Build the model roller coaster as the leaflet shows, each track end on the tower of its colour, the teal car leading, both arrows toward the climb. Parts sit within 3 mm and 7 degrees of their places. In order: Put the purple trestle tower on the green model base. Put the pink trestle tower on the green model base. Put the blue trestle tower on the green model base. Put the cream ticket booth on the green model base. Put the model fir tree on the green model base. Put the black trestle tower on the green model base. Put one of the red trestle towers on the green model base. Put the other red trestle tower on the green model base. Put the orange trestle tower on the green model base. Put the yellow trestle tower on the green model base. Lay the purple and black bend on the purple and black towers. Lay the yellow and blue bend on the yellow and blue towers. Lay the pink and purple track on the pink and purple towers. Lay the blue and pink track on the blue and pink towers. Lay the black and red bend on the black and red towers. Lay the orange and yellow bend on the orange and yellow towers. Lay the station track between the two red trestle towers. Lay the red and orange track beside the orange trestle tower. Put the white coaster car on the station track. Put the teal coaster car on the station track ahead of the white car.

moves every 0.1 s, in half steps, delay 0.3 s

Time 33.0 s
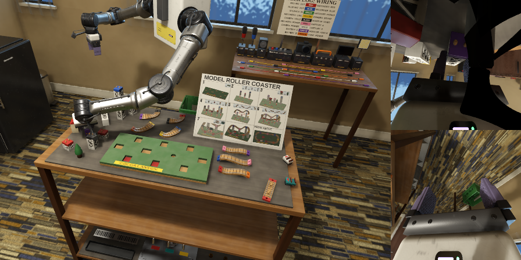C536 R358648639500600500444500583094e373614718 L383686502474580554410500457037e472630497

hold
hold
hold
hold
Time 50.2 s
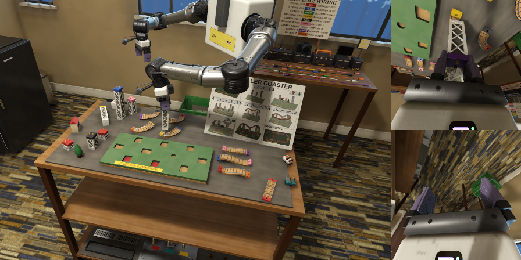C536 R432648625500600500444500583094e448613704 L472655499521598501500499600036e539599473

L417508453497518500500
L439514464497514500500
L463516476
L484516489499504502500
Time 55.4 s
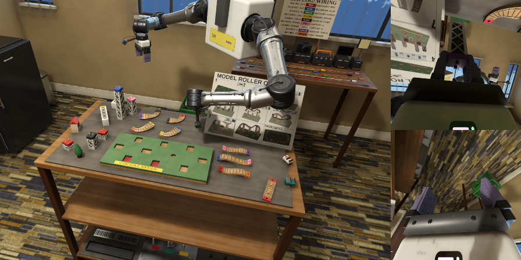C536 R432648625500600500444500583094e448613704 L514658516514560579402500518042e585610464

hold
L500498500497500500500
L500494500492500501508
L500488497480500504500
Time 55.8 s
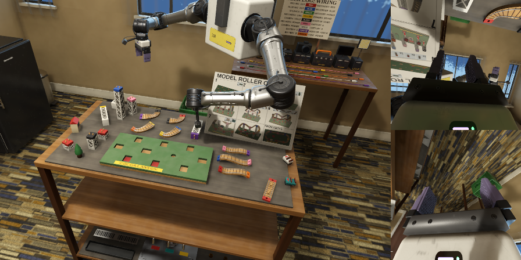C536 R432648625500600500444500583094e448613704 L514658516514560579402500518047e585610464

L500484497471500507500
L501484496462500507500
L500484494457500508500
L498490493452500509500
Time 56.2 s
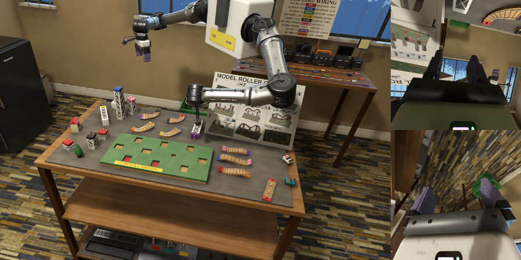C536 R432648625500600500444500583094e448613704 L514656516512572568402500518055e586607463

L498496493452502509500
L500500494455502509500
L498502496459500507500
L498506496469500505500
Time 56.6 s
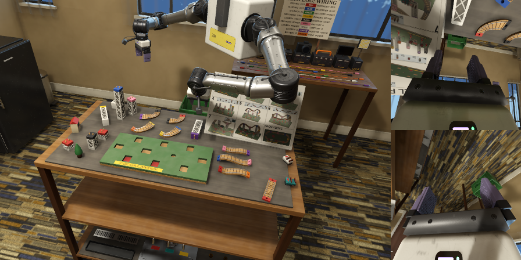C536 R432648625500600500444500583094e448613704 L514654514508589544402500518055e585602462

L500508497479500503500
L501508498
L500508500496500502500
hold
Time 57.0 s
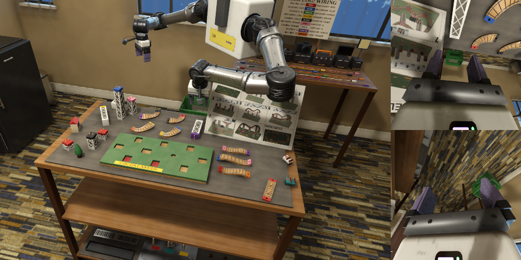C536 R432648625500600500444500583094e448613704 L514655513504597522402500519055e582601462

L500502500
hold
hold
hold
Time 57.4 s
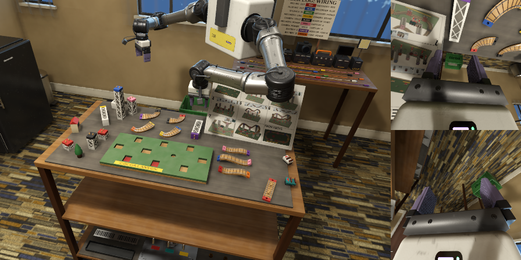C536 R432648625500600500444500583094e448613704 L514656513503598521402500519055e581601462

L500502500504500498500
L500508500508500497496
L500516497518500494500
L500524497528500492500
L500530494536498489500
L500534494540498487500
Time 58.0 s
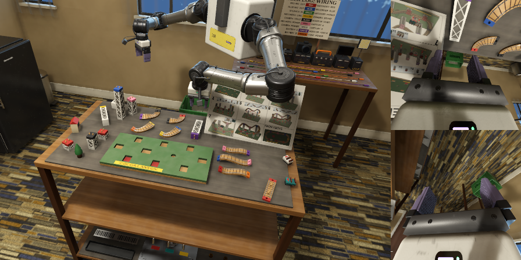C536 R432648625500600500444500583094e448613704 L514658513506596527402501519055e582602462

L500534494543498487500e498520506
L498534496544500488500
L498534493544500488500
L498534493543500487500
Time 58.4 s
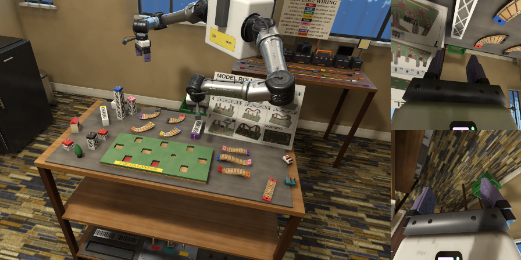C536 R432647625500600500444500583094e448613704 L514664512513584552402504518051e583606463

L500532494540498487500
L500530494536498489500
L500526494526500491500
L500522497518500494500
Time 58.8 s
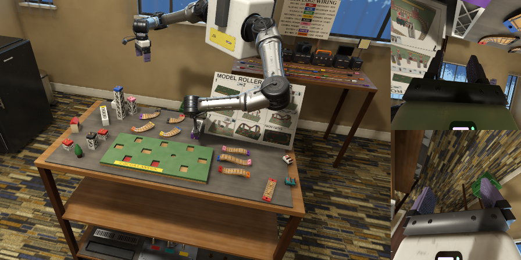C536 R432648625500600500444500583094e448613704 L513671511520563576402507520051e580614466

L498516499
L501510498
L501504498500500500500
L500502500
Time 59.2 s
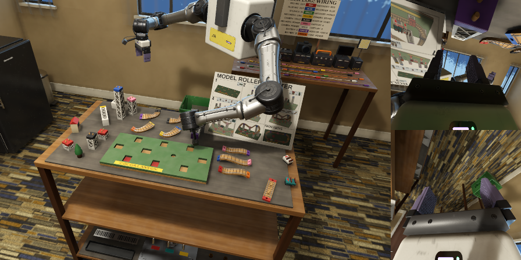C536 R432647625500600500444500583094e448613704 L513676510522550584402508520051e578619468

hold
hold
hold
L493508505491502498500
L488518508483504498500
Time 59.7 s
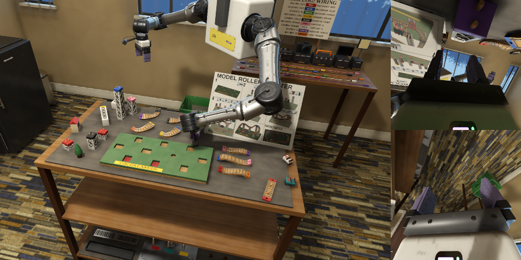C536 R432648625500600500444500583094e448613704 L513676510522550584402508520051e577619468

L488532508486502498500
L496542502494500500493
L503542500
L502534501
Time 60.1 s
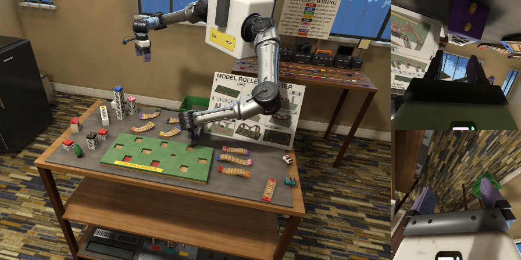C536 R432647625500600500444500583094e448613704 L511680511524556579403511521051e575620468

L499518502
L498508499500500500460
L500502500500500500460
L500500500500500500490
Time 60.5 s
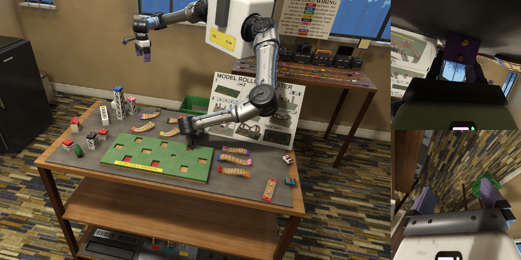C536 R432648625500600500444500583094e448613704 L511687511523556579403511521044e573623470

L500500500500500500490
L500500500500500500490
hold
hold
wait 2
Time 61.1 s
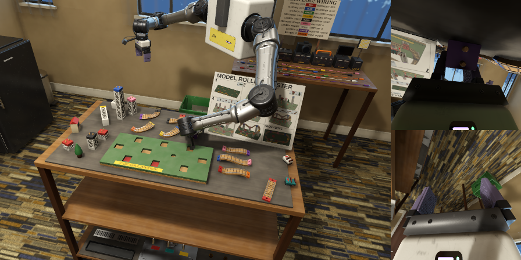C536 R432648625500600500444500583094e448613704 L511687511523556579403511521035e573623470

L500492500500502503500
L503484500499504510500
L506474500498512527500
L508466499496520544500
L514464499494532563500e547468482
L517464499492542577500
L517466499488550585500
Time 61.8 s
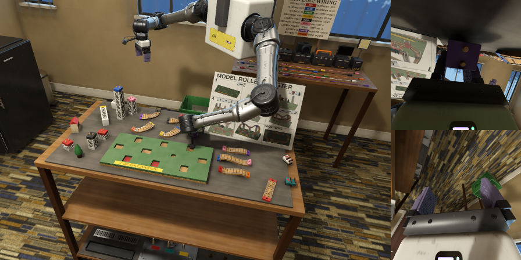C536 R432647625500600500444500583094e448613704 L512683511520560577404498527035e578620468

L517466499484552584500
L517470499479556582500
L517472499476558580500
L517474499472560576500
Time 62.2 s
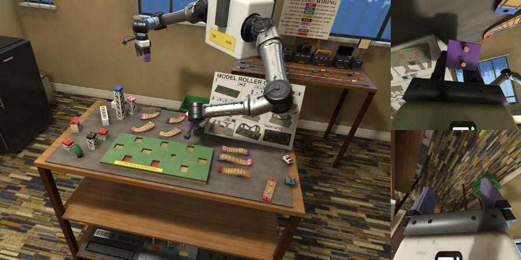C536 R432648625500600500444500583094e448613704 L515676511506573568431454555035e590614466

L518478497467562575500
L518484497463564571500
L518490497458566567500e546468502
L515498497456562560500
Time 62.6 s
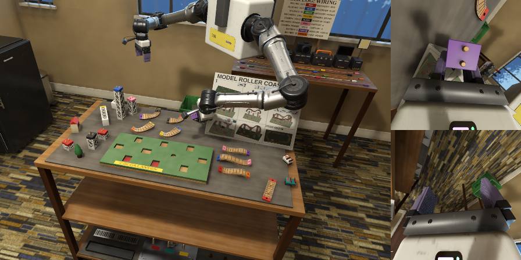C536 R432647625500600500444500583094e448613704 L519670511486583554491444583035e603609466

L514506496460556553500
L511516499467542538500
L508520499478526523500
L506518500490512512500
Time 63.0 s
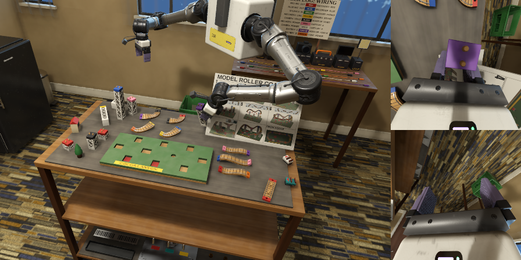C536 R432648625500600500444500583094e448613704 L522669510468586539549480585035e611604467

L503516500
L504512501498502499500
hold
L503508503
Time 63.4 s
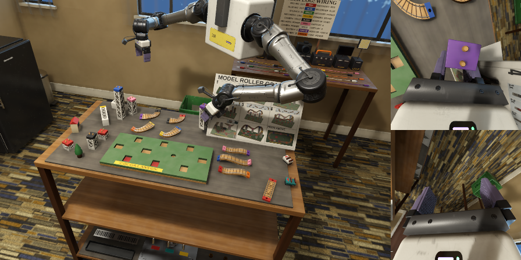C536 R432647624500600500444500583094e448613704 L523672510460585534565500576035e613603467

hold
L503508503500498497511
hold
hold
hold
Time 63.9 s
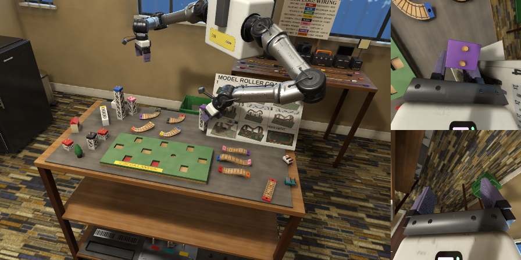C536 R432648624500600500444500583094e448613704 L523672510460585534566500576035e613604467

hold
hold
hold
hold
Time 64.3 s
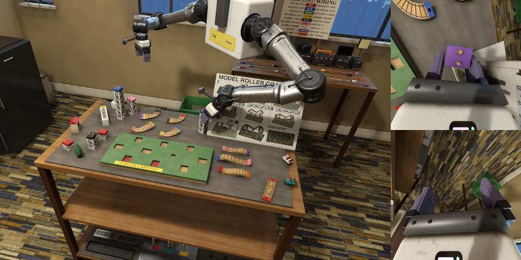C536 R432647624500600500444500583094e448613704 L523672510460585534565500576046e613604467

L507494498
L514480493
L515450489501494496500
L513424488503488490503
L507416492507476480503
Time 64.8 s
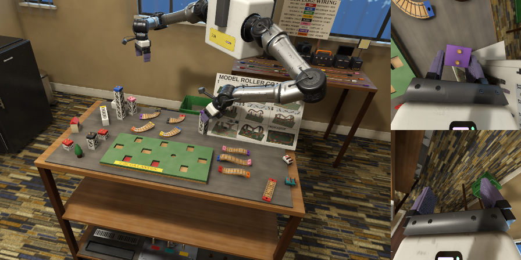C536 R432648625500600500444500583094e448614704 L524670510461586534565500576046e614602467

L500424500509462471503
L495450506511446459503
L493474508512436452500
L493496508510426448500
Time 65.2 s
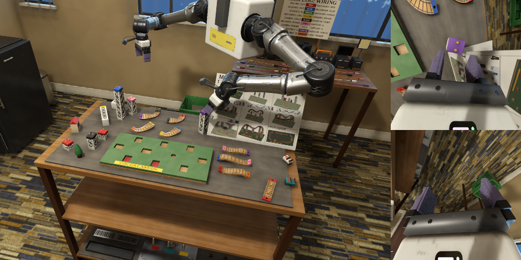C536 R432648625500600500444500583094e448613704 L526653508468590530546487588049e617596467

L495506506506420447500
L495510506500418448500e433524490
L495508506496418449500e431520491
L493508505491420452500
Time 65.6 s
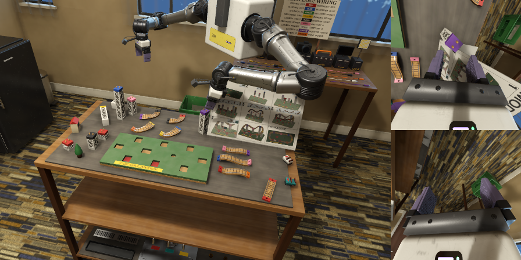C536 R432648625500600500444500583094e448613704 L525652509486596525496474596049e606600464

L496510505488426458500
L498510506489444470500
L497512503491460479500
L499510502495478488500
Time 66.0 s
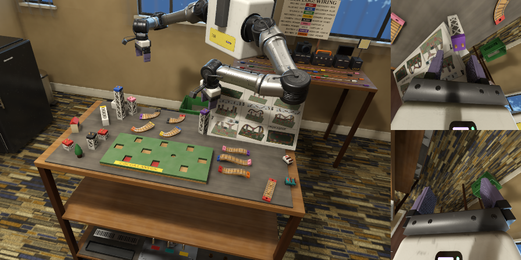C536 R432648625500600500444500583094e448614704 L524654510506598518439490578049e593605463

L500508500
hold
L500502500500500500500
hold
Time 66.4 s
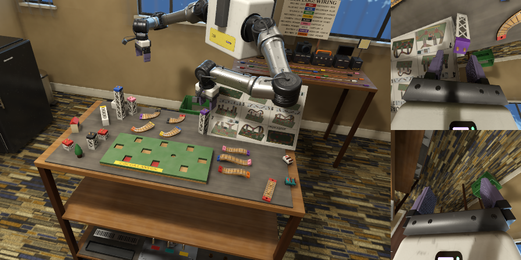C536 R432647625500600500444500583094e448613704 L524656511513598516424500565049e589607463

hold
hold
L496498505500502500500
L492496509
L487496512500504500500
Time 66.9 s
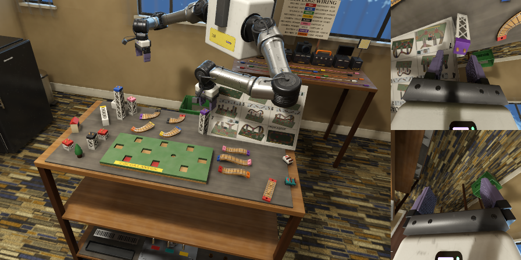C536 R432647625500600500444500583094e448613704 L524656511514598516424500565049e589607463

L485498514500504500500
L490500512500504500500
L495502506
L499504502
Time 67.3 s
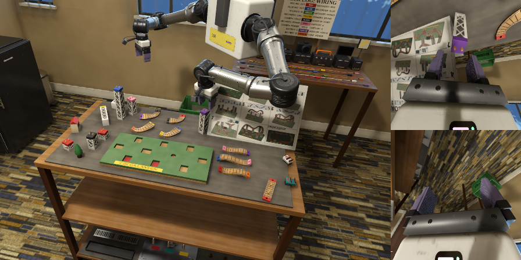C536 R432648625500600500444500583094e448613704 L522655513514598515426500567049e585608464

L500502500
hold
hold
hold
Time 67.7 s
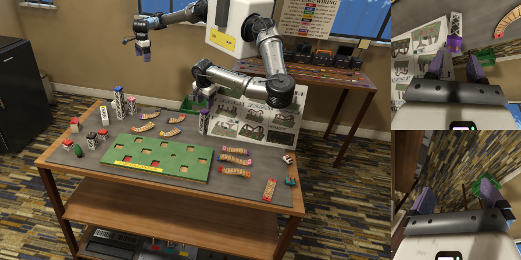C536 R432648625500600500444500583094e448613704 L521656514514598515426500568049e584609464

L500508500500498500500
L501516498500494500500
L501530498
L500540500500498500488
L500542500
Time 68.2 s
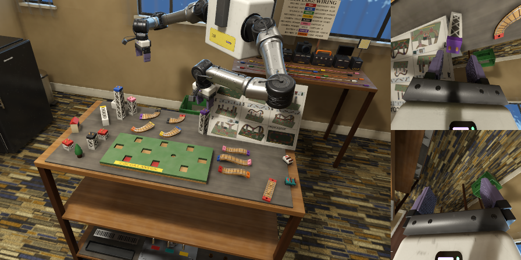C536 R432648625500600500444500583094e448613704 L521657514514598516425500566049e584610464

L500534500
L500520500
hold
hold
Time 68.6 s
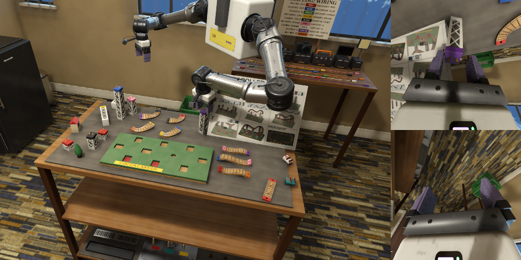C536 R432647625500600500444500583094e448613704 L521665514514598516425500566040e585613465

L500500500500500500463
hold
hold
hold
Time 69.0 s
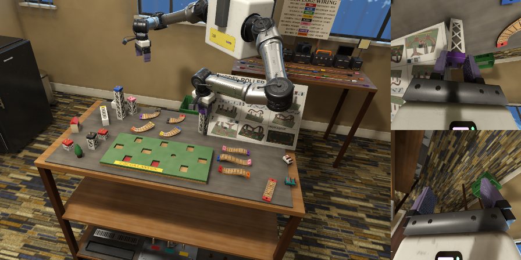C536 R432648625500600500444500583094e448613704 L521666514514598516425500566031e585613465

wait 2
L498492499
L493482496
L475472489500494500500
L455468482500490500500
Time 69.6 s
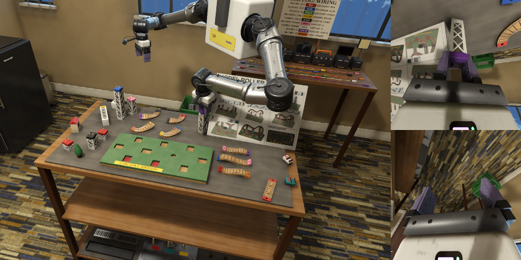C536 R432648625500600500444500583094e448613704 L521666514514598516425500566030e585613465

L428472473500486500500e448490500
L405476466499482502500e435492502
L393480461499478502500e425496507
L392484460499478502500e424498512
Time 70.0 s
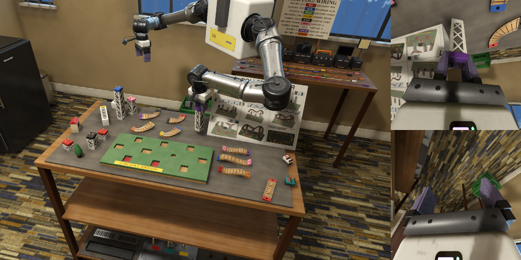C536 R432648625500600500444500583094e448613704 L512660510513598517421500561030e579611465

L392490457499478502500
L389492458499476502500
L389494458499476502500
L389496458499476502500
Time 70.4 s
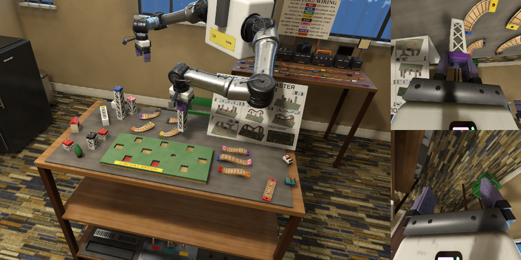C536 R432647625500600500444500583094e448613704 L490657502510598518412500548030e563611467

L389498458499478502500
L390500459500478500500
L401502462500480500500
L415508467499482502500
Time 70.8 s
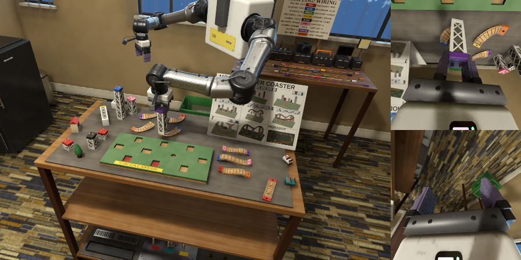C536 R432648625500600500444500583094e448613704 L467656493507598520405500533030e545610473

L439514476497486500500
L462518486497492500500
L482516493
L495512496e495498503
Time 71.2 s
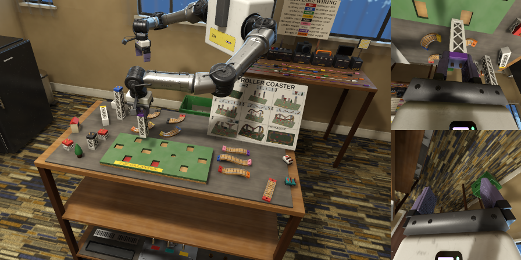C536 R432647625500600500444500583094e448613704 L450657486505598521402500520030e529609482

Le501496498
L501502498
hold
hold
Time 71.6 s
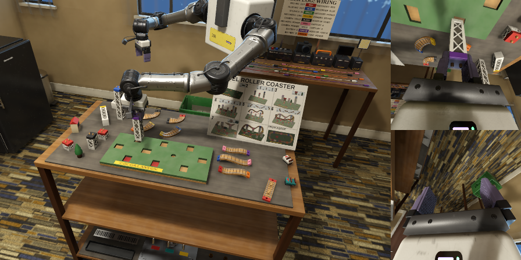C536 R432648625500600500444500583094e448613704 L447659485504598520402500519030e527608484

hold
L497498500
L494498500
L492498501502500501500
L490500499
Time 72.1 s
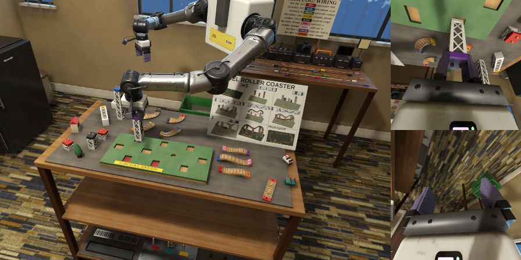C536 R432648625500600500444500583094e448613704 L447659485504598520402500519030e527608484

L493502499
hold
L500502500
hold
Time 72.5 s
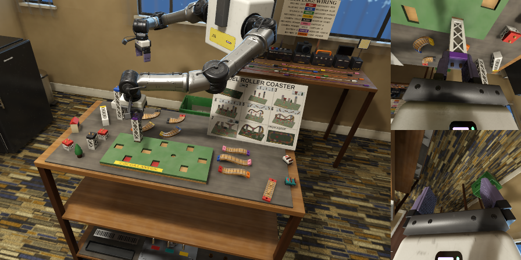C536 R432648625500600500444500583094e448613704 L446660485504598521402500519030e525608485

hold
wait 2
L501500498499500502500
L501502498500500503500
L501506498
